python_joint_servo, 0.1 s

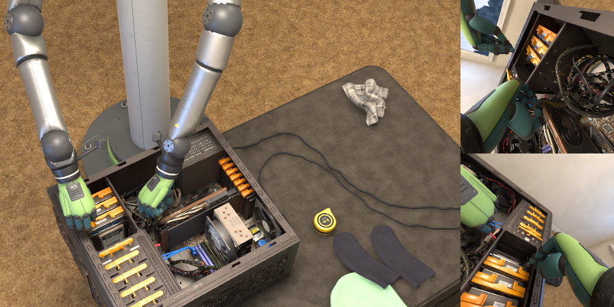R joints 39 10 -41 44 39 -35 -8, 671 -111 680, 2 3 -100, 91 41 3, 0, tips 11 48 120, 23 47 125, 3 55 127, -13 51 122, -27 53 110. L joints 66 1 -146 41 26 -4 63, 626 64 623, 27 27 -93, -50 86 11, 0, tips 18 -36 107, 19 -56 109, 7 -45 63, -10 -43 56, -22 -42 51. Camera 1533 134 2211, -57 6 -82, 3 100 5
right.servo_j([0.683, 0.166, -0.713, 0.763, 0.676, -0.613, -0.142])
right.gripper.move(0.000)
right.move_thumb(0.011, 0.048, 0.120)
right.move_index(0.023, 0.047, 0.125)
right.move_middle(0.003, 0.055, 0.127)
right.move_ring(-0.013, 0.051, 0.122)
right.move_little(-0.027, 0.053, 0.110)
left.servo_j([1.144, 0.011, -2.550, 0.710, 0.448, -0.067, 1.103])
left.gripper.move(0.000)
left.move_thumb(0.018, -0.036, 0.107)
left.move_index(0.019, -0.056, 0.109)
left.move_middle(0.007, -0.045, 0.063)
left.move_ring(-0.010, -0.043, 0.056)
left.move_little(-0.022, -0.042, 0.051)

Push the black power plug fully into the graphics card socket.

right.servo_j([0.682, 0.167, -0.713, 0.766, 0.674, -0.614, -0.140])
right.move_thumb(0.013, 0.046, 0.121)
right.move_index(0.024, 0.049, 0.125)
right.move_middle(0.004, 0.053, 0.126)
right.move_little(-0.027, 0.053, 0.109)
left.servo_j([1.153, -0.001, -2.542, 0.664, 0.877, -0.093, 0.655])
left.move_thumb(0.022, -0.065, 0.083)
left.move_index(0.026, -0.027, 0.083)
left.move_ring(-0.010, -0.042, 0.056)
left.move_little(-0.021, -0.042, 0.051)
